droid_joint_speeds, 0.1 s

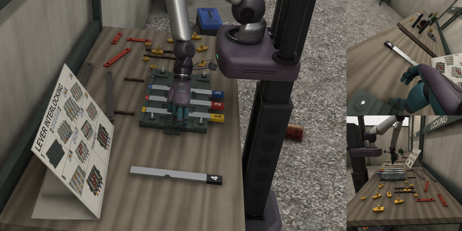R joints 11 59 37 135 -17 -17 -61, 268 222 85, -1 0 -100, 8 100 0, 40, tips 15 19 125, 24 74 125, 6 74 125, -10 40 66, -21 39 60. Torso joints 844. Base. Camera 331 1357 951, -2 -80 -60, -100 -1 5

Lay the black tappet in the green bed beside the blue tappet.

[-0.82, -0.06, 0.00, -0.52, 0.56, 0.14, 0.18, 0.59, 0.000, 0.000, 0.000, 0.000, 0.000, 0.000, 0.000, 0.000, 0.000, 0.000, 0.000, 0.000, 0.000, 0.000, 0.000, -0.001, 0.000, 0.000, 0.00]
